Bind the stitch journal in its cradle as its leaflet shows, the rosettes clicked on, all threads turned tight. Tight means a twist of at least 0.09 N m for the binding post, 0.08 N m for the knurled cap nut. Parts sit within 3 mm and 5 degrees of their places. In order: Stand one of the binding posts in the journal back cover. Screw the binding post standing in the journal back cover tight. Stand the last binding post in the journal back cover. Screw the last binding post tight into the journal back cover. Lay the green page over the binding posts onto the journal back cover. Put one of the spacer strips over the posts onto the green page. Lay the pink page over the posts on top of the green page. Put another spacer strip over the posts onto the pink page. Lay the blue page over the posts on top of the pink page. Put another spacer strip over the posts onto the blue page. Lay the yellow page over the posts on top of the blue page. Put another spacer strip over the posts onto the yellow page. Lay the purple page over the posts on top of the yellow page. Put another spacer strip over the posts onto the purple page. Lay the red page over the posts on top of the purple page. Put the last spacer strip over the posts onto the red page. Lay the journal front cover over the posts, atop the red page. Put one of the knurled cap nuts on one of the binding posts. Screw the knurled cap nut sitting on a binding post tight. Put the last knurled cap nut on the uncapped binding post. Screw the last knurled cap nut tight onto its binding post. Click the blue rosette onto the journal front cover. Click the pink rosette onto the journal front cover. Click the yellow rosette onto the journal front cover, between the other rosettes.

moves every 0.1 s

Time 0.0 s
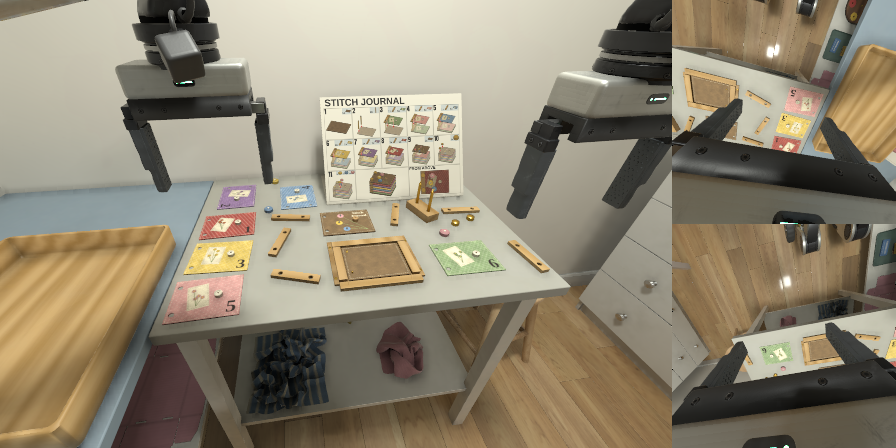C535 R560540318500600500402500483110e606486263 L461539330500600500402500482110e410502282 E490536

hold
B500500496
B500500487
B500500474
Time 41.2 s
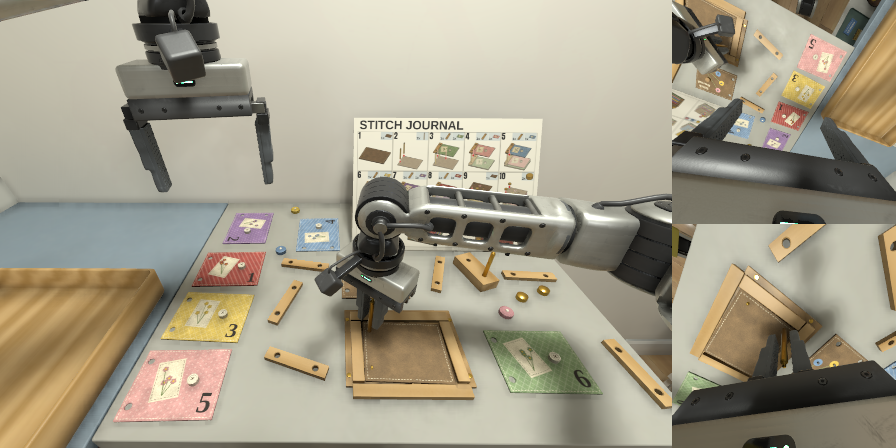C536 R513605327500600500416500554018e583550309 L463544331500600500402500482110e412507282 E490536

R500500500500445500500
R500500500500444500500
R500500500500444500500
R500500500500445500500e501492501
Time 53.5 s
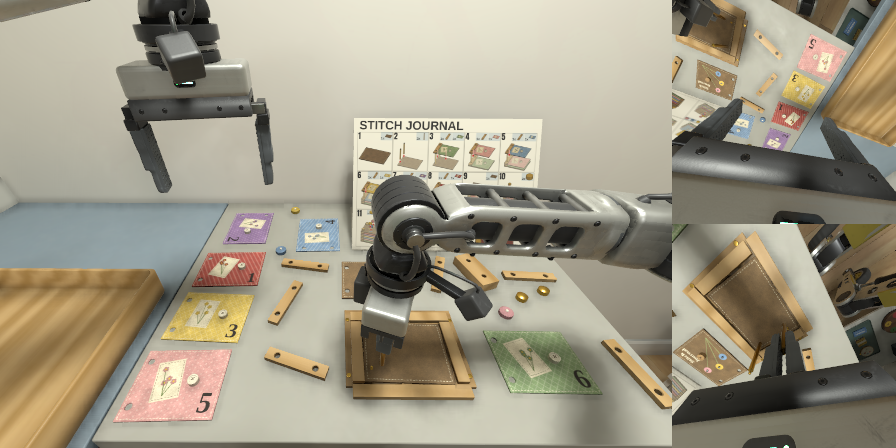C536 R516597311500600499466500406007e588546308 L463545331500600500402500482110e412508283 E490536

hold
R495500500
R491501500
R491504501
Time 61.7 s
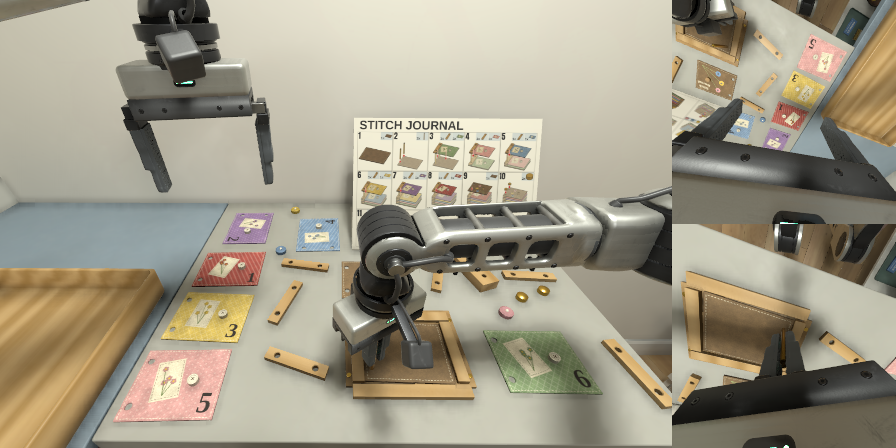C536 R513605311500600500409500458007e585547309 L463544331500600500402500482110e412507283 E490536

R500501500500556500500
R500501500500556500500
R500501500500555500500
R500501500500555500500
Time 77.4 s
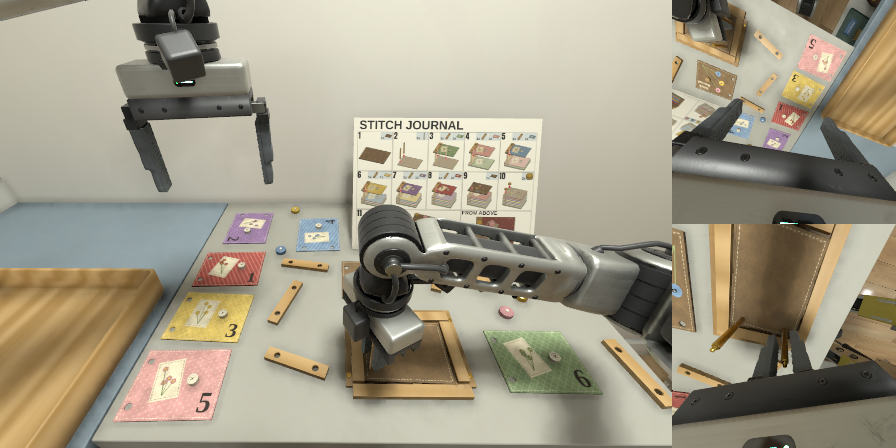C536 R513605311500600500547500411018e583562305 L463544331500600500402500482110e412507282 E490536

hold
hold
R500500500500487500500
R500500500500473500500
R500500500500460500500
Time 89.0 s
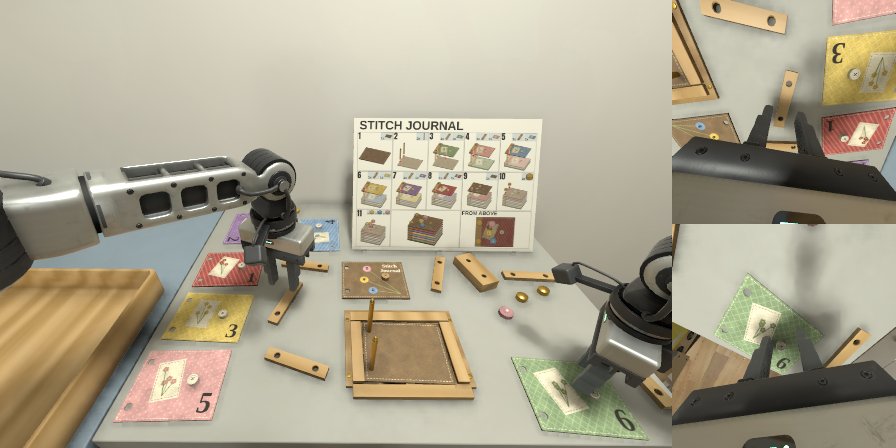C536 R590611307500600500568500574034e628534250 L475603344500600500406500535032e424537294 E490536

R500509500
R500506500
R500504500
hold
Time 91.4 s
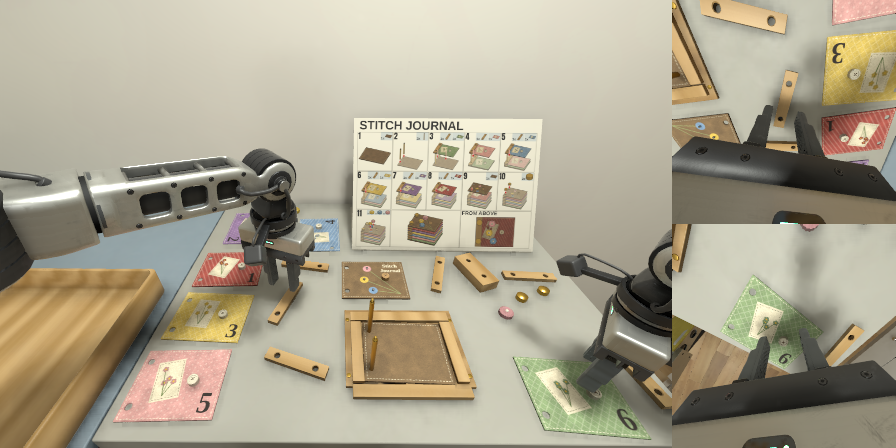C536 R590606307500600500568500574042e628533248 L475603344500600500406500535032e424537294 E490536

R500486500
hold
R500498500
hold
hold
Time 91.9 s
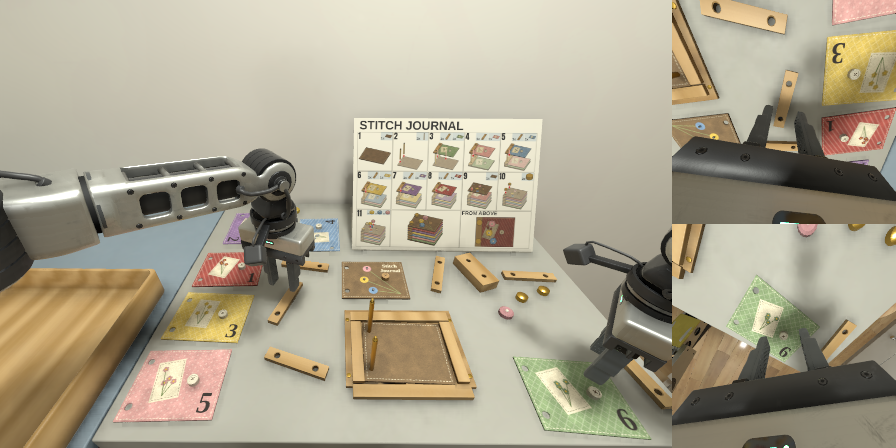C536 R590602307500600500568500574042e628532248 L475603344500600500406500535032e424537294 E490536

hold
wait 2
R502506497500501499492
R504512493
R505518490500501500500
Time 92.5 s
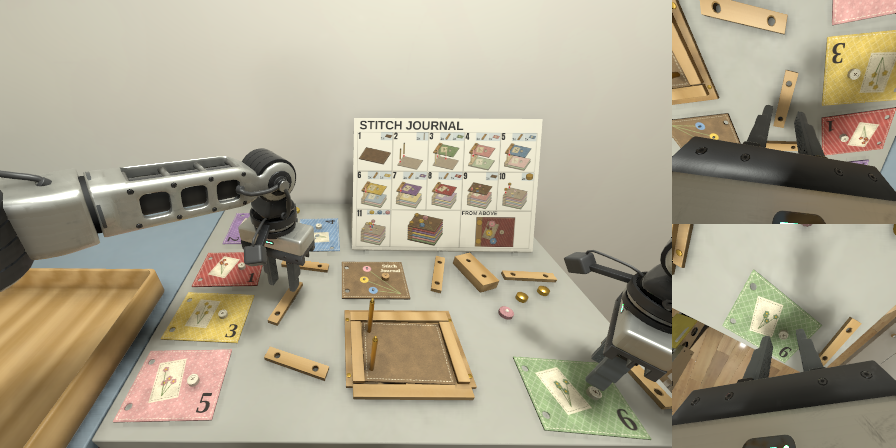C536 R591605305501600500568500573034e628532247 L475603344500600500406500535032e424537294 E490536

R506521490500502500500
R505520493
R502516498
R500511500
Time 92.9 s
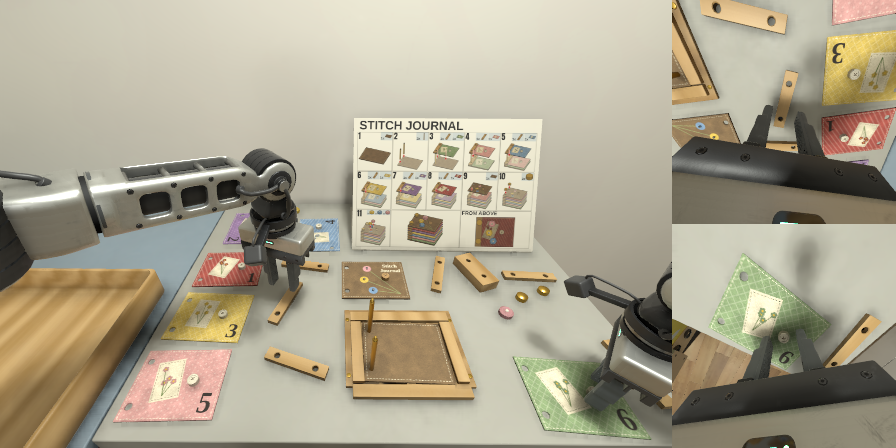C536 R593613303501600500570500572034e628532246 L475603344500600500406500535032e424537294 E490536

R499507500
R500503500
hold
hold
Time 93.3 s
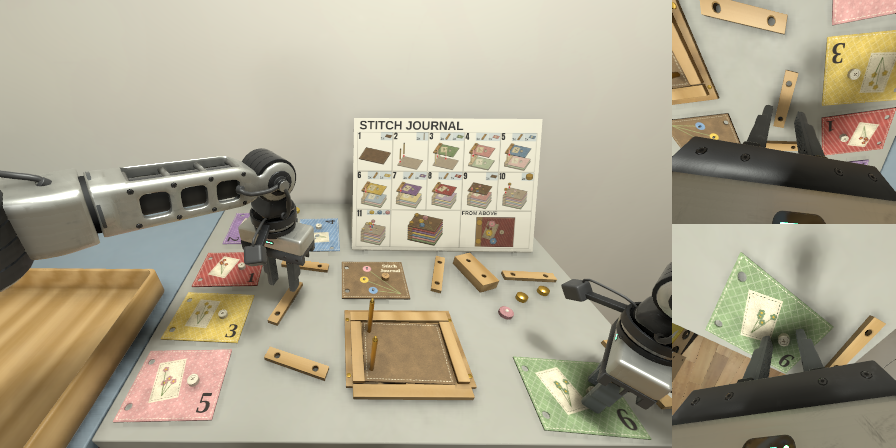C536 R593614303501600500570500572034e628532247 L475603344500600500406500535032e424537294 E490536

R500500500500500500466
hold
hold
hold
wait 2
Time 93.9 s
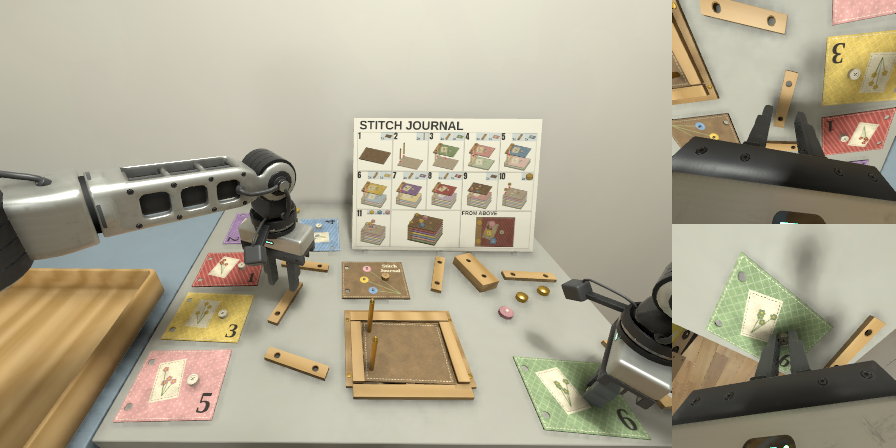C536 R593614303501600500570500572014e628532247 L475603344500600500406500535032e424537294 E490536

R500492500
R498483501
R488471504
R476464508500499500500
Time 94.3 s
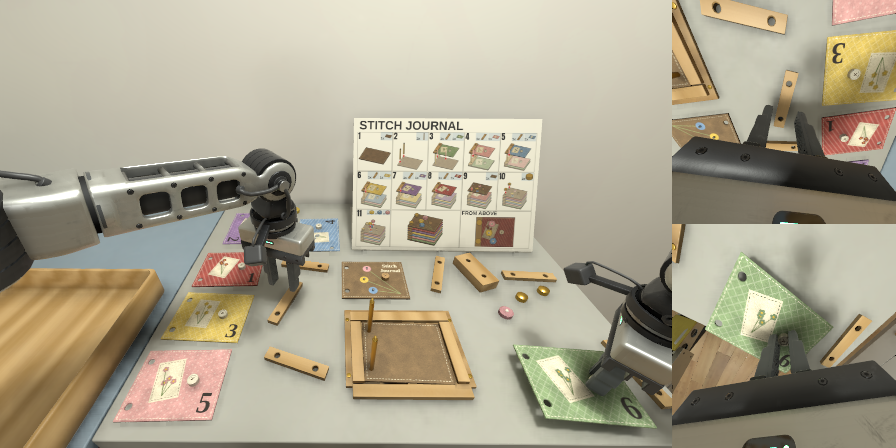C536 R589605304501600500570499572014e628531246 L475603344500600500406500535032e424537294 E490536

R461468514
R448478518499499501500
R442484520499498500500
R442484520
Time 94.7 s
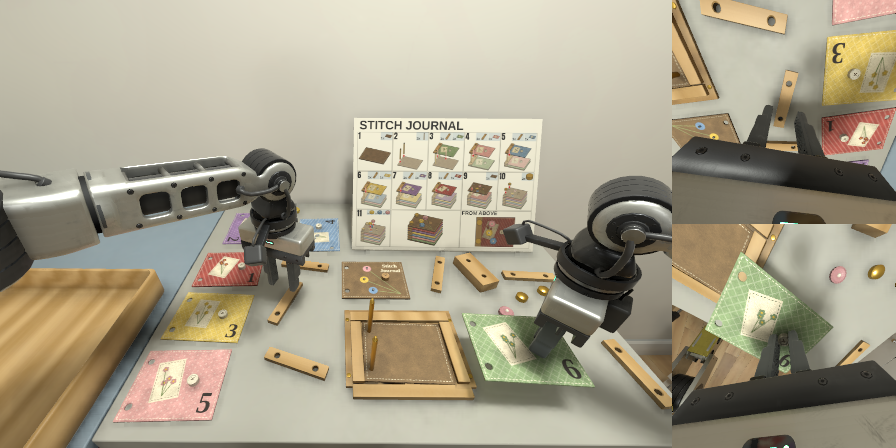C536 R567595311501600500568500574014e625538264 L475603344500600500406500535032e424537294 E490536

R443484519500499500500e473514561
R446485518501499501500e470507554
R454488516e469504545
R464491512500499500500e474501534
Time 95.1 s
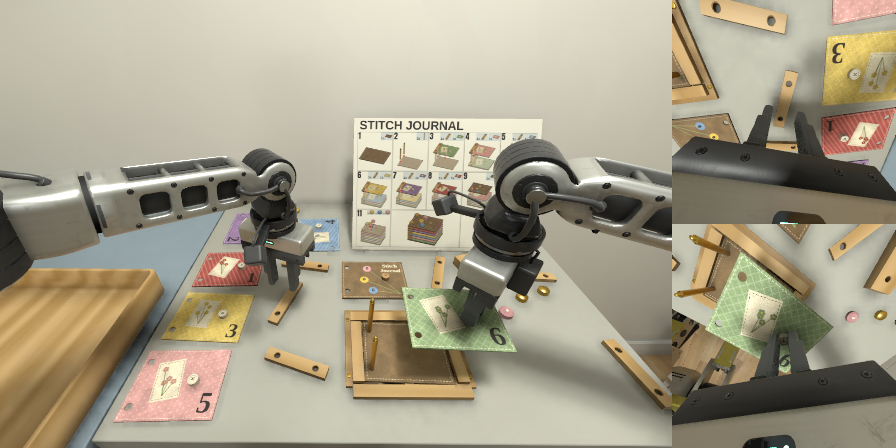C536 R545589318500600500567500574014e612543288 L475603344500600500406500535032e424537294 E490536

R476494508e481502522
R485496505e488501513
R493498502
R498499501
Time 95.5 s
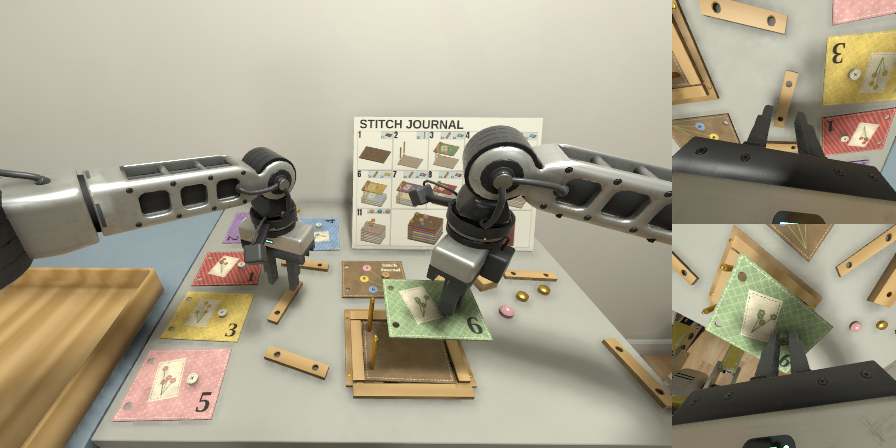C536 R540587320501600500567500575014e606543295 L475602344500600500406500535032e424537294 E490536

hold
hold
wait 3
R493501498
R486502496
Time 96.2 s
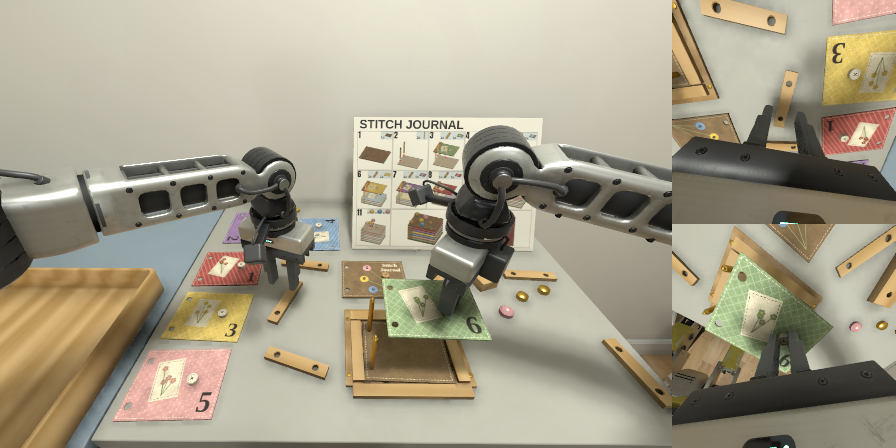C536 R539588320500600500567500574014e605543296 L475602344500600500406500535032e424537294 E490536

R484503496
R486503496500500501500
R492504498
R497507499
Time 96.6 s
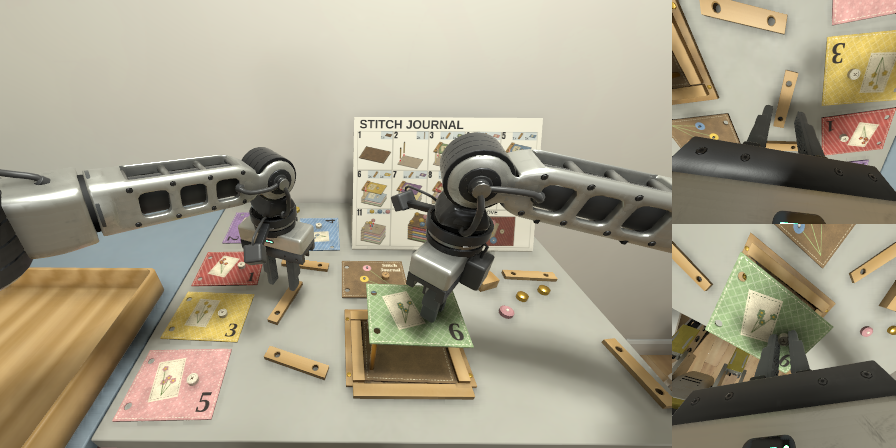C536 R533589318500600500567500575014e602544299 L475602344500600500406500535032e424537294 E490536

R499509500
R500509500
R500508500
R500507500
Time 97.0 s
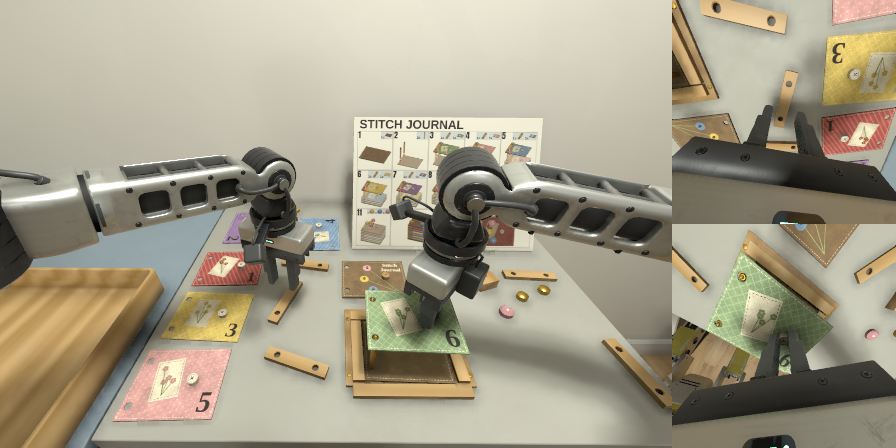C536 R533593318500600500567500575014e602546298 L475602344500600500406500535032e424537294 E490536

R500504500
hold
hold
R500507500 L500505501
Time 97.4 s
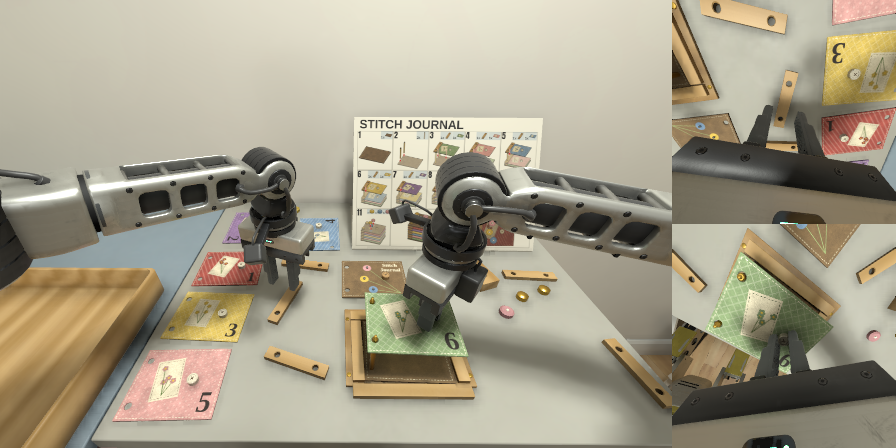C536 R533594318500600500567500575014e602546298 L475602344500600500406500535032e424537294 E490536

R500515500500499500500 L500512501500499499500
R500525501500498500500 L499519500
R500530501500498500500 L499523500
R500529501 L500521500
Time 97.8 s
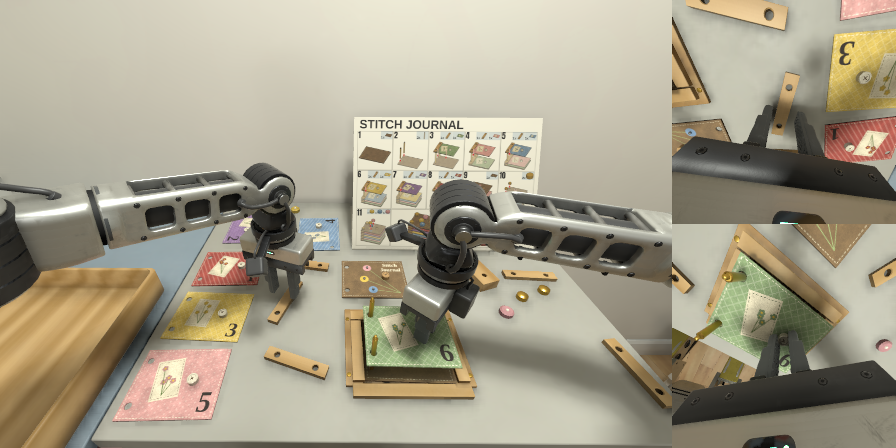C536 R533603319500600500565500576014e602550298 L474609344501600500406501534032e424541294 E490536

R500524500500499500500 L500515500
R500516500 L500509500
R500510500 L500506500
hold
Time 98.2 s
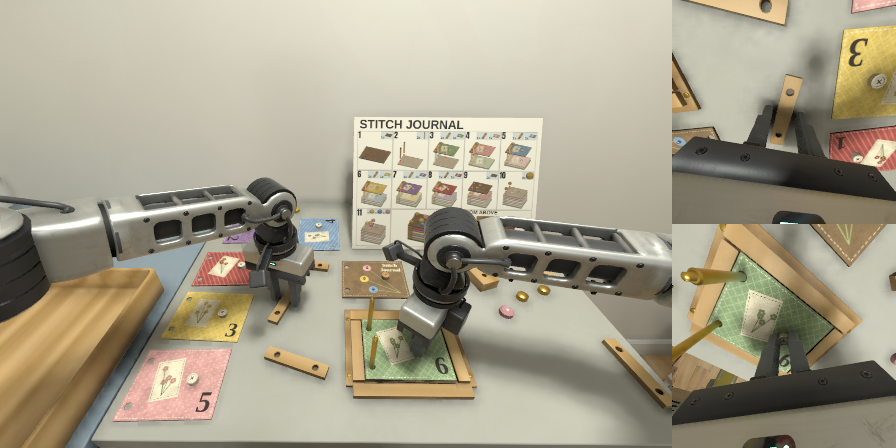C536 R533611319500600500564500576014e602553297 L474614344501600500406500534032e425544293 E490536

R500501500 L500501500
hold
R500501500500500500513 L500500500500500500468
hold
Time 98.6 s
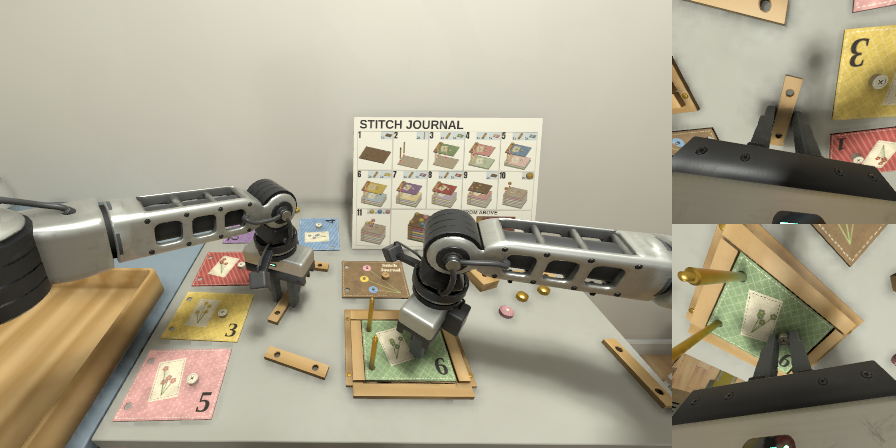C536 R533612319500600500564500577027e601553297 L474614344501600500406500534020e425544294 E490536

hold
L500500500
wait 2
R500492500 L500493500
R501482501500499500500 L502484499
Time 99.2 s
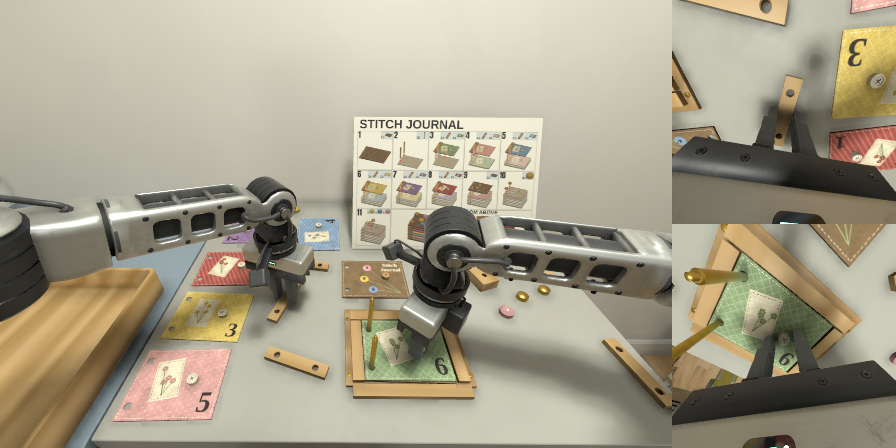C536 R533609319500600500564500577027e601553297 L474612344500600500406500534019e425543293 E490536

R505467504500498500500 L507472495500498500500
R512457507500496500500 L515463490500495500500
R523455514500493500500 L527464481500491501500
R531459519500490500507 L539471473500488500500e514479503
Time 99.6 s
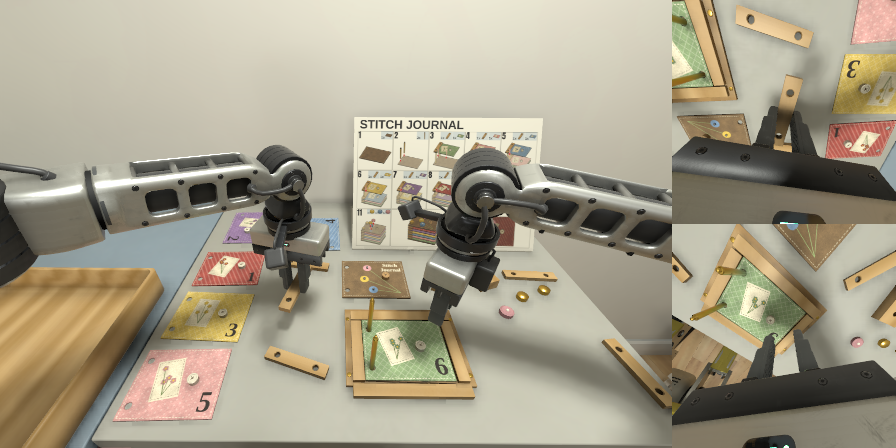C536 R540592324500600500558500582027e605546296 L484598338500600501403500524019e426536294 E490536

R531467519500490500500 L543477470500487500500
R526475515500491500500 L540480471499487500500
R518484511499494499500 L534484476499488500500
R510490507500496499500 L527487481500491500500
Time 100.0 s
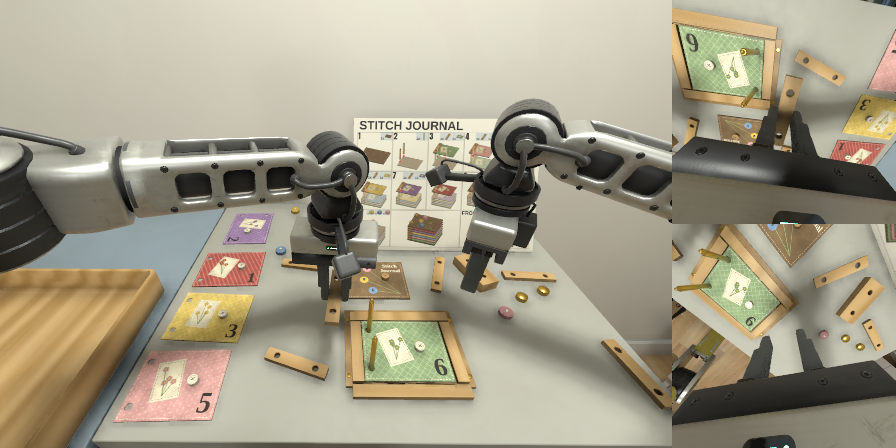C535 R552579329500600500549500587034e611538290 L502588327500600500400500508019e436527296 E490536

R504496503 L518491487500494500500
R502499501500500500500 L510495493
L505498497500499499500
L501499499500499499500
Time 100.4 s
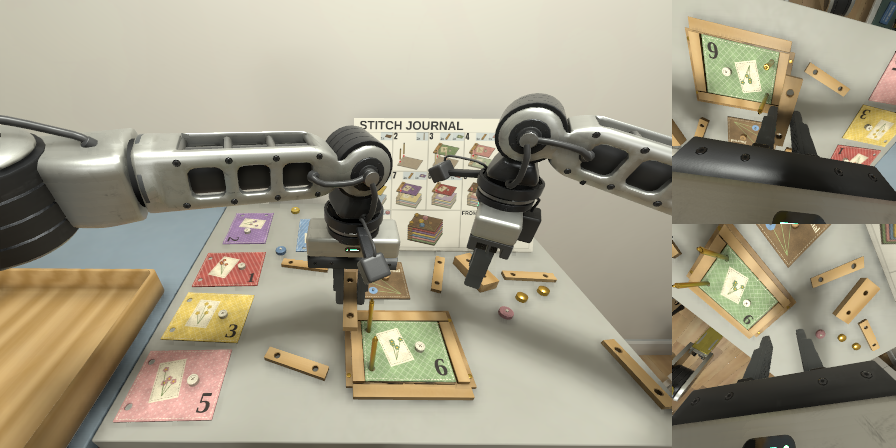C536 R550582330500600500547500588034e610541291 L504589324500600500400500502019e438528296 E490536

hold
hold
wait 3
L510501495
L519502490
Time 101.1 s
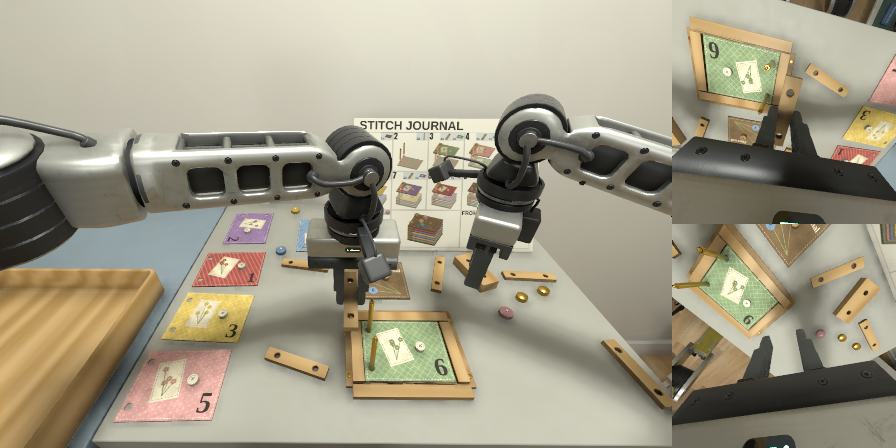C536 R550582330500600500547500588034e610541291 L505589323500600500400500501019e438529296 E490536

L521502488
L518502490
L511504494
L504507498
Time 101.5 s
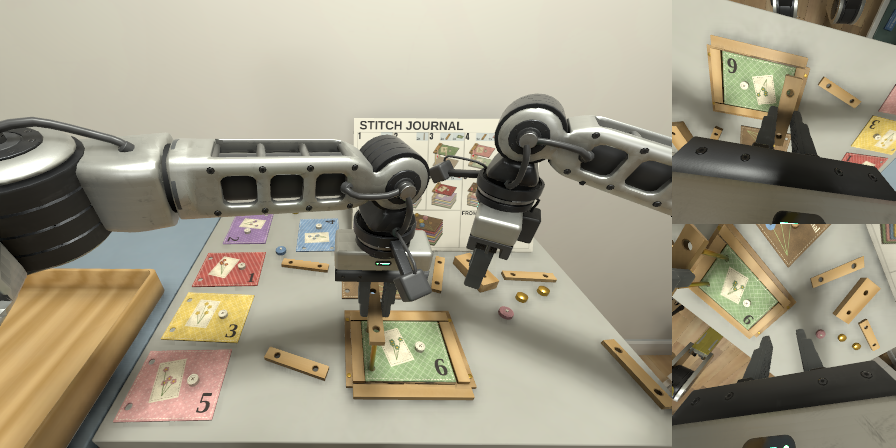C536 R550582330500600500547500588034e610541291 L513590319500600500400500502019e444529296 E490536

L500509501
L499509501
L500508500
L500507500
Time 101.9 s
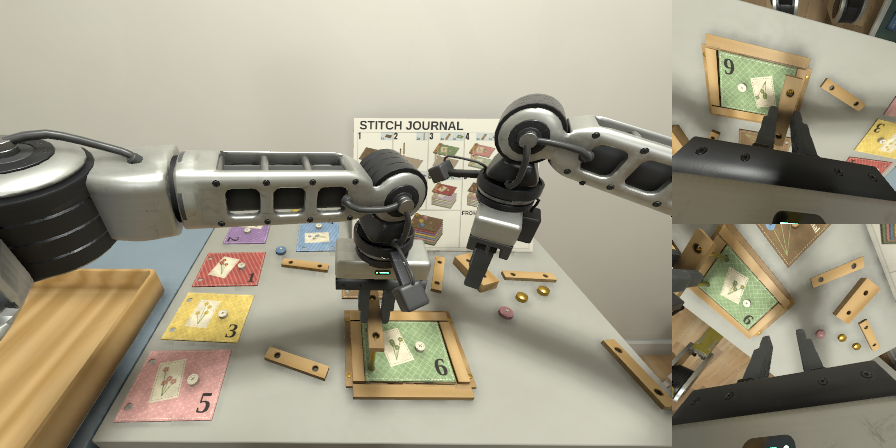C536 R550582330500600500547500588034e610541291 L513594319500600500400500501019e444531296 E490536

L500505500
hold
hold
hold
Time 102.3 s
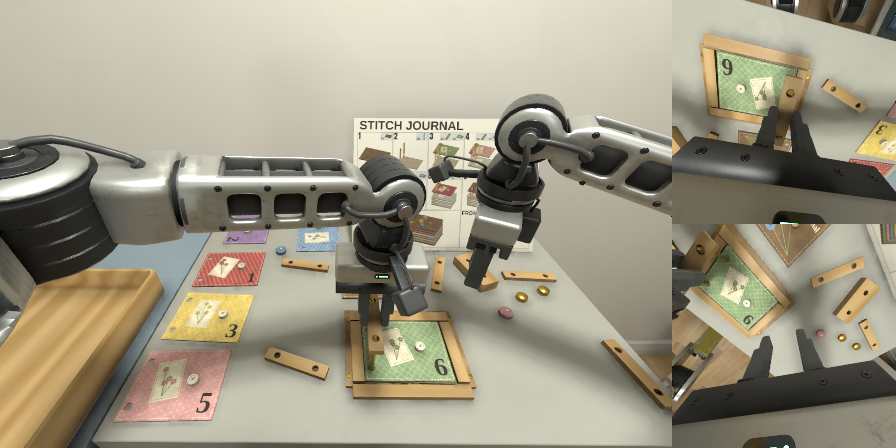C536 R550582330500600500547500588034e610541291 L513595319500600500400500502019e445532296 E490536

L500506500
L500514500
L500524500
L500529500
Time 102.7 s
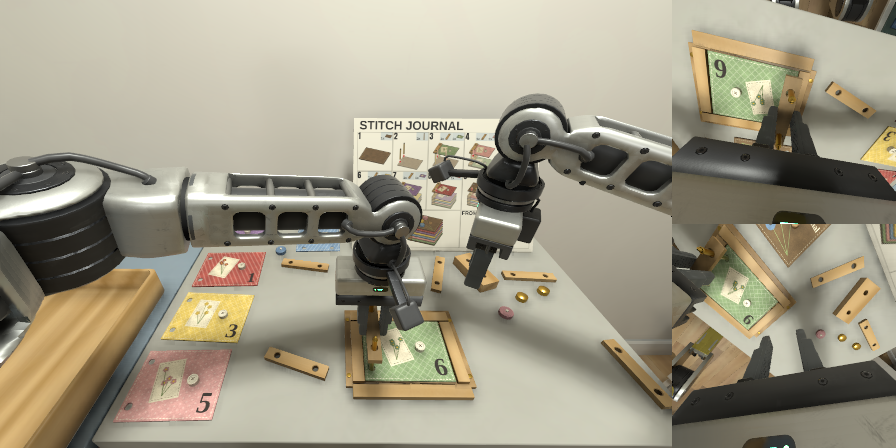C536 R550582330500600500547500588034e610541291 L513602319500600500400500501019e445535297 E490536

L500528500
L500523500
L500516500
L501509500
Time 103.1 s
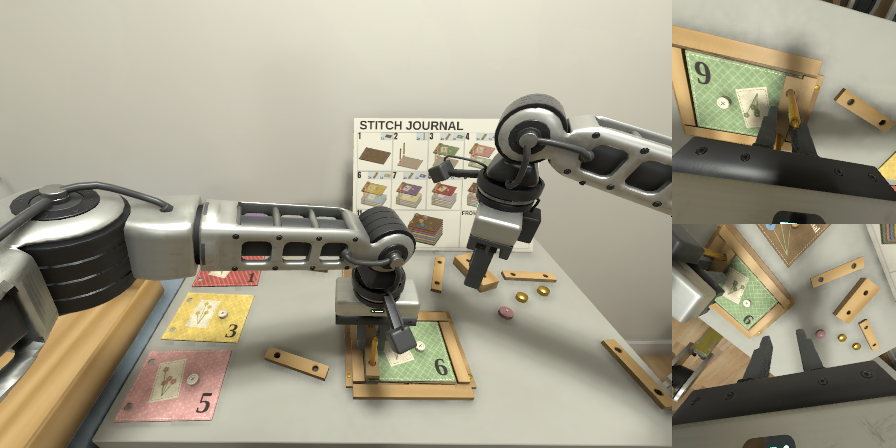C536 R550582330500600500547500588034e610541291 L513611319500600500400500501019e446540296 E490536

L500503500
L500501500500500500511
hold
hold
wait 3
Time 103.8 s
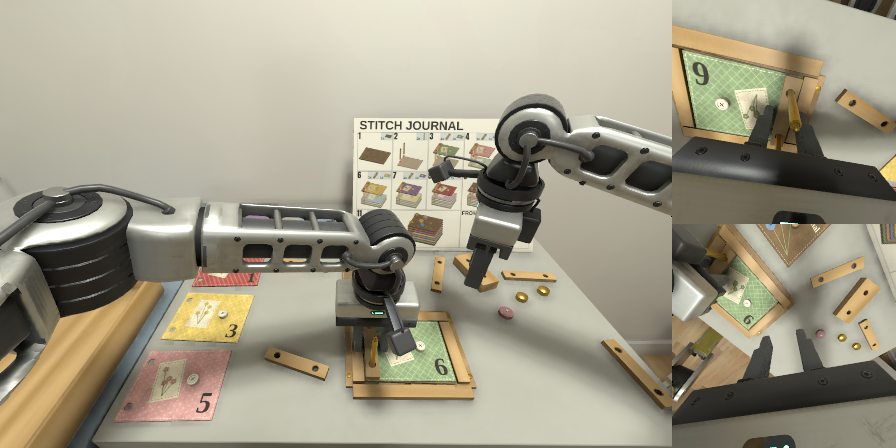C536 R550582330500600500547500588034e610541291 L513612319500600500400500501030e446541296 E490536

R495500499 L500493500
R491501498 L498484500500499500500
R487501497501500501500 L492471502500495500500
R483502496 L483464504500490500500
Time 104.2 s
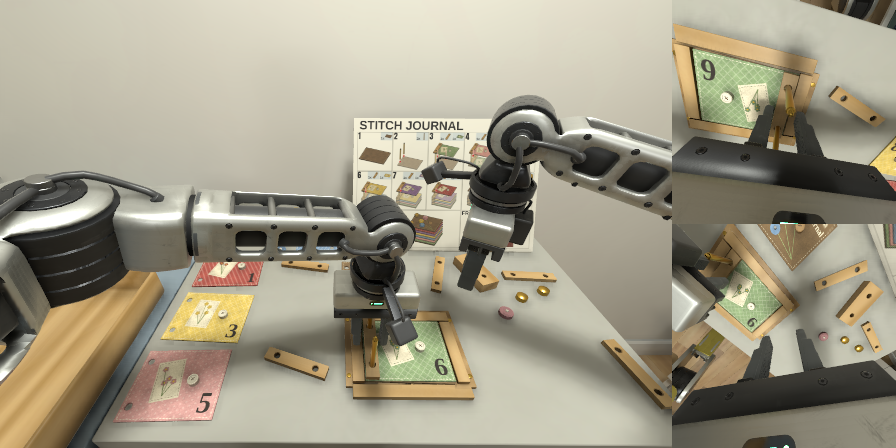C536 R547582329499600500547500588034e608541293 L511605319500600500400500498030e444537297 E490536

R478502495 L465470508500481501500
R473503494500500501500 L450480511500473500500
R469504493e484501515 L442487513499469500500
R467504492501500502500e483500515 L442490513499468500500
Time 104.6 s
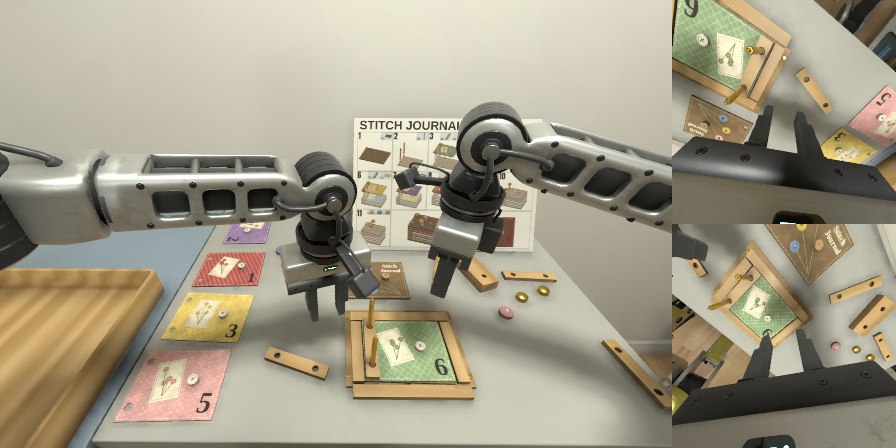C536 R536583327498600501547500588034e602542299 L492595324500600500407500463030e427531294 E490536

R465503492 L442491513500468500500
R465503492501500502500 L441491513500468500500
R464504493501500502500 L441491513499468500500e464490482
R465504492 L442490513499468500500e466491480
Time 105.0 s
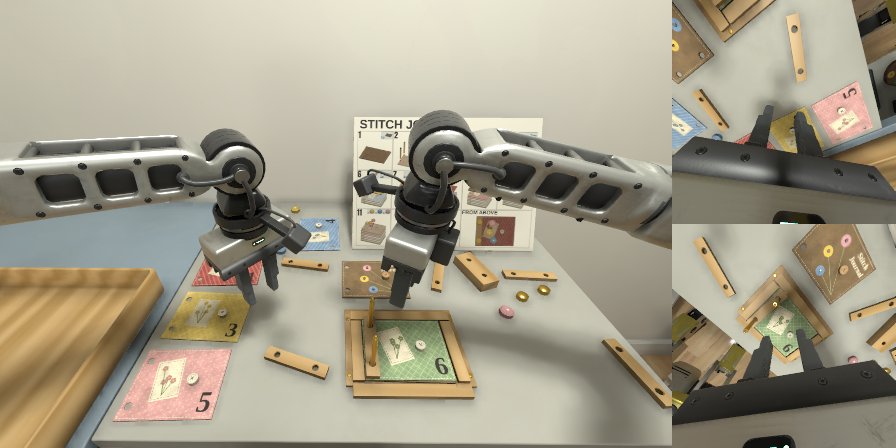C536 R521585323496600502547500588034e592543306 L467590329500600500435500424030e409527286 E490536

R465504492501500502500 L442490514500468501500
R464504492 L441491514500468501500
R464504492501500502500 L442491513500468500500
R464503492 L442491513500468500500
